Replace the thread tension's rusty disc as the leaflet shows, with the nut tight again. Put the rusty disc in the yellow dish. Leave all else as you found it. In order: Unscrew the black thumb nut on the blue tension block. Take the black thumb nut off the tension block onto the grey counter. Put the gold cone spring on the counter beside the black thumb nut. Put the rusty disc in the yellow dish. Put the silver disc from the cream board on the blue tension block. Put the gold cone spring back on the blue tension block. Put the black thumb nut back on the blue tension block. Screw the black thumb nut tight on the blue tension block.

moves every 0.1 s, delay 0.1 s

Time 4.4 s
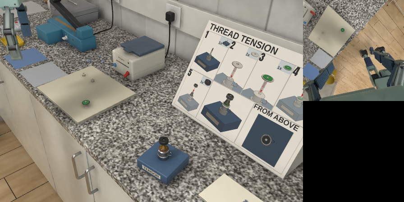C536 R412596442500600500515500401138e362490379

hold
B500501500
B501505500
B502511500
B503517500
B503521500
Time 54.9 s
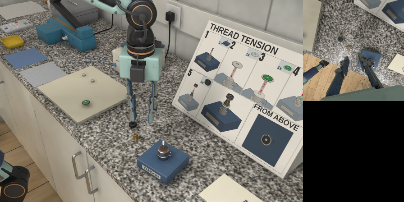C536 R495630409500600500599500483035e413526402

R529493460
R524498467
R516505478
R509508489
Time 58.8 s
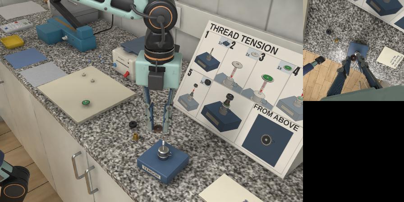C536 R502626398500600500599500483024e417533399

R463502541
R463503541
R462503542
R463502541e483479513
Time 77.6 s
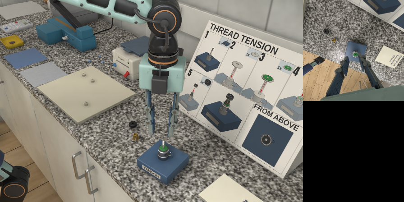C536 R505628395500600500598500482035e419537398

R470512540
R472516538
R477524531
R483532522
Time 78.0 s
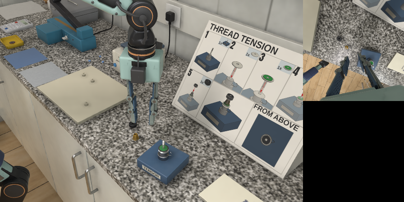C536 R493632412500600500598500482035e413525403

R490534512
R495531506
R499520501
R500508500
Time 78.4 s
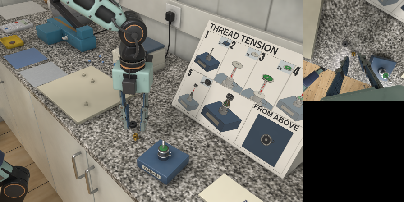C536 R488646419500600500598500482035e416527406

hold
hold
R500501500
R500508500
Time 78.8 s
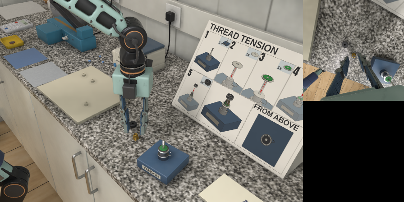C536 R488648419500600500598500482035e416529406

R500515500500499500500
R501516500
R501513500
hold
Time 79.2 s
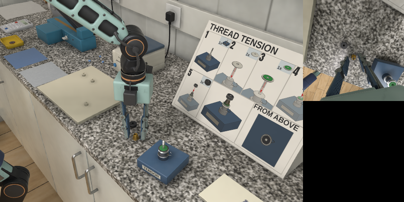C536 R488654419500600500599500483035e418531406

R500502500
hold
hold
R499500500500500500478
hold
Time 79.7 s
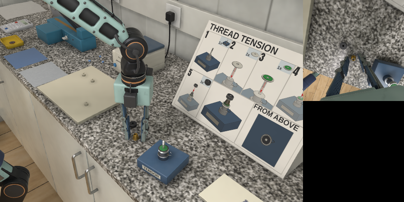C536 R488655419500600500599500483035e419532406

R500500500
hold
hold
hold
R500497500
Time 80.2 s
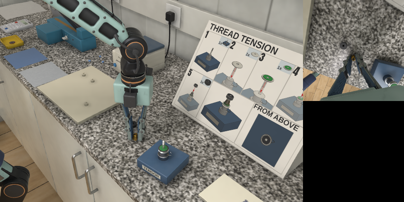C536 R488655419500600500599500483016e419532406

R500490500
R500481500
R500471500
R503464497
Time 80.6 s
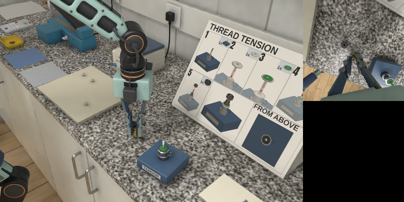C536 R488647419500600500599500483016e416528406

R506461492
R512465484
R518472476
R523481469
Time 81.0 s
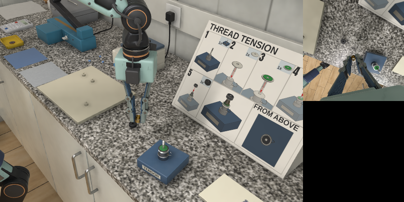C536 R492633414500600500599500483016e413524405

R526488464
R528492462
R526495464
R520502472
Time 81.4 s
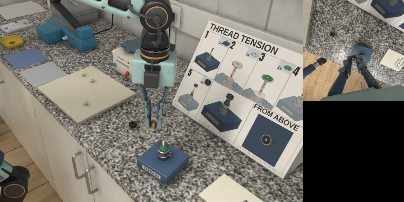C536 R504627397499600501599501483016e419536399

R512510483
R506511492
hold
hold
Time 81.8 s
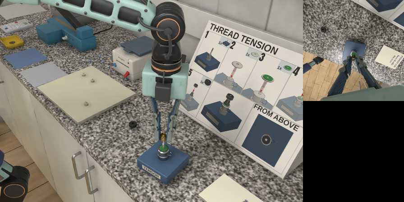C536 R507631392500600500599500483016e422542398

R500500500
hold
R500501500
R501501501
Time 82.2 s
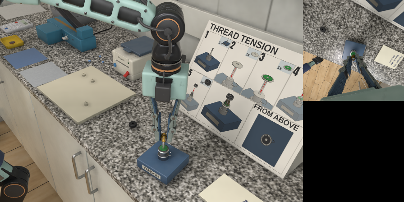C536 R507631392500600500599500483016e422542398

R501503501
R500505501
R500505500
R500505500
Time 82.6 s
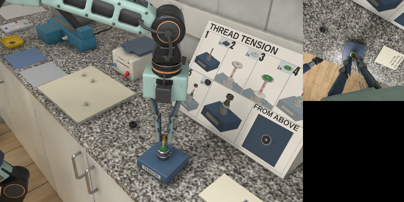C536 R508632392500600500599500483016e422543398

R500505500
R500506500
R500505500
R500505500
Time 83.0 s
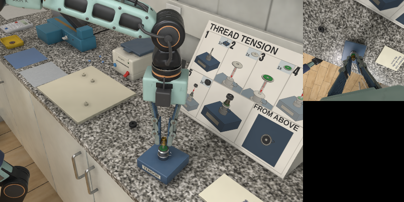C536 R508635392500600500599500483016e422543398

R500505500
R500505500
R500505500
R500505500
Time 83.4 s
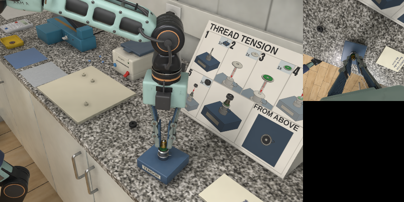C536 R508637392500600500599500483016e423544398

R500505500
R500506500
R500506500
R500500500
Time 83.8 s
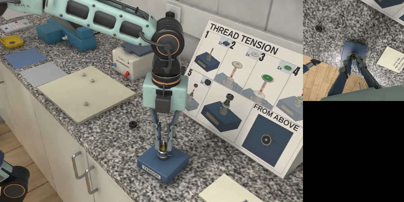C536 R508638392500600500599500483016e423545397

hold
hold
hold
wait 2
R500500500500500500519
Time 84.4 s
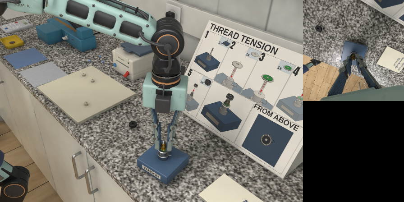C536 R507638392500600500599500483016e423545397

hold
hold
hold
hold
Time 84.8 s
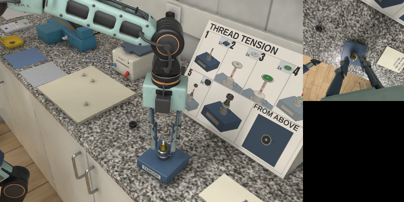C536 R507638392500600500599500483035e423545397

R500492500
R500480500
R500473501
R499475503
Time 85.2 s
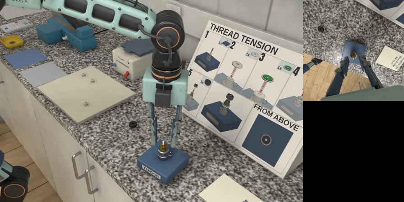C536 R507633392500600500599500483035e422543398

R494484511
R487493522
R481502533
R478507541
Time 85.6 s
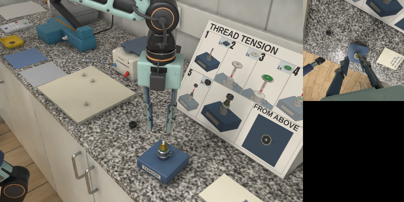C536 R504627399500600500599500483035e419536399

R475510545
R474510547
R475512544
R476515542
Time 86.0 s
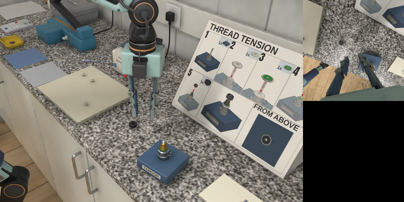C536 R493632418500600500599499483035e415526406

R481521534
R486529526
R492532514
R496529507
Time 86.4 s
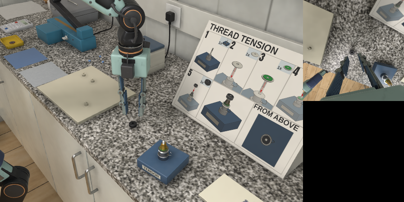C536 R486642432500600500599500483035e414524413

R499518502
R500508500
hold
hold
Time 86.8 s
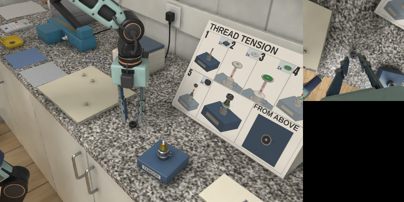C536 R485649433500600500599500483035e417527413

R500501500
R500506500
R500512500
R500513500
R500510500
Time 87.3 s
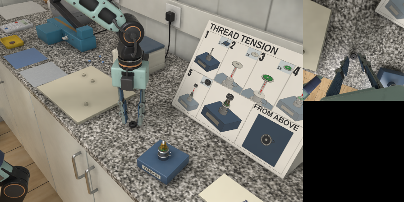C536 R485652433500600500599500483035e418529413

hold
R500502500
hold
hold
R500500500500501500480
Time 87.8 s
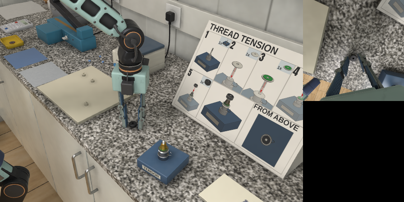C536 R485654432500600500599500483035e419530414

hold
R500500501500500500500
hold
R500500500
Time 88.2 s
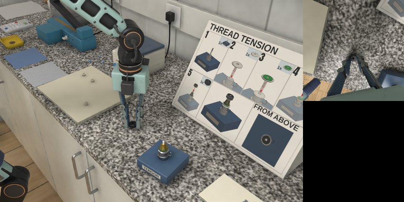C536 R485654433500600500598500482023e419530414

hold
R500496500
R500490500500500500490
R500481500
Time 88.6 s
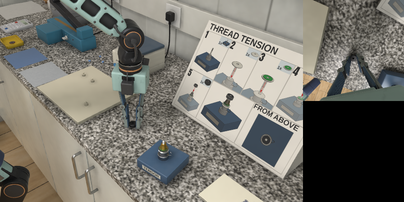C536 R486654433500600500598500483023e418530414

R500472499
R503466495
R506466489
R511470480
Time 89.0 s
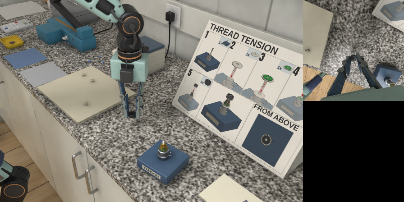C536 R486643432500600500598500483023e415524413

R516478470
R520485463
R523489458
R524490458
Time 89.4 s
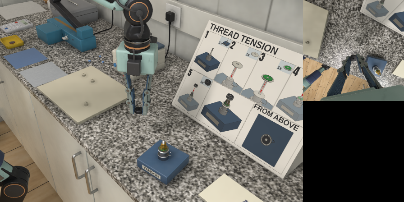C536 R492632420500600500598500483023e414524408

R524491456
R522493459
R521495461
R517500471
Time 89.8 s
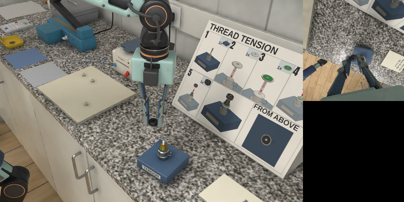C536 R502628401499600501598501483023e418533401

R511508481
R505510490
R502506496
hold
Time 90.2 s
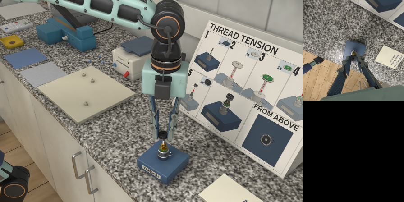C536 R507630392500600500598500483023e422542398

hold
hold
R500501500
R500502500
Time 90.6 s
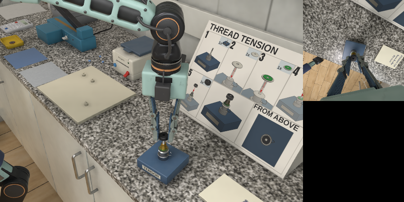C536 R507630392500600500598500483023e422541398

R500503500
R500504500
R500505500
R500505500
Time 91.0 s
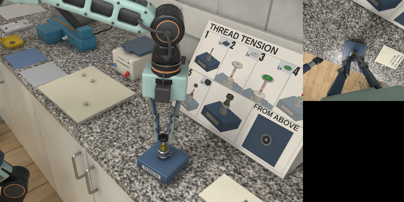C536 R507632392500600500598500483023e422542398

R500505500
R500504500
R500505500
R500507500
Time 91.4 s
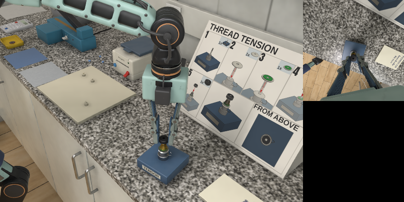C536 R507633392500600500598500483023e422543398

hold
R501501500
R500501500
hold
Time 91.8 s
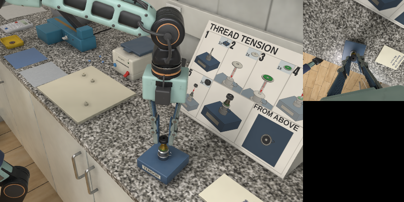C536 R507633392500600500598500482023e422543398

hold
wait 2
R500501500500505500500
R500501500500512500500
R500501500500528500500
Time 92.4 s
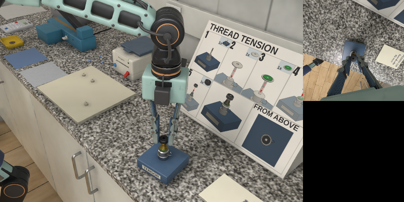C536 R507633392500600500597500477023e422543398

R500501500500543500500
R500501500499551500500
R500501500499552500500
R500501499499552500500
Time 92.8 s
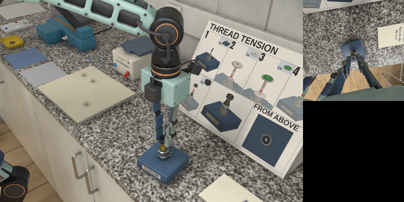C536 R507633392500600500565500424023e422542401

R501501499499552500500
R501501499500552500500
R501501499499551500500
R501501498499553500500
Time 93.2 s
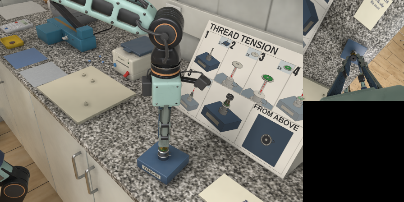C536 R507633392500600500495500400023e423541404

R501501498499552500500
R501501498499552500500
R500501497499552500500
R500501497499551500500
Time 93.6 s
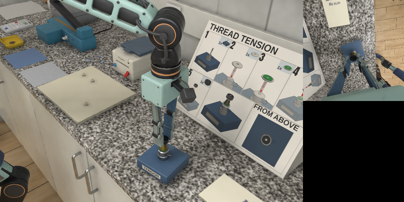C536 R507633393500600501427500432023e424541408

R500501497499553500500
R500501497499553501500
R500501497499552501500
R500501496499552501500
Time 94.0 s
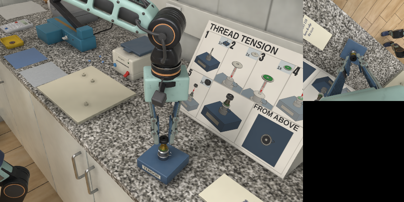C536 R508633393500600501401500513023e425542412

R499501496499552501500
R499501496498553501500
R499501496498552501500
R499501496499552501500
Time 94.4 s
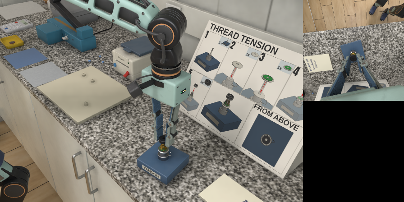C536 R508633393500600501438500578023e425543416

R499501496499548501500
R498501497499531501500
hold
R498501497
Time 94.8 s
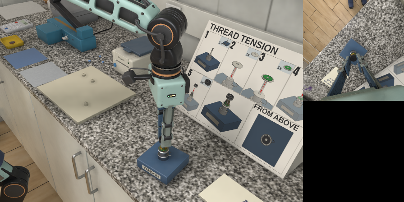C536 R508633393501600501479499598023e426544417

hold
R500500500500500500500
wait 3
R499500498499495500515
R498501497499487501512
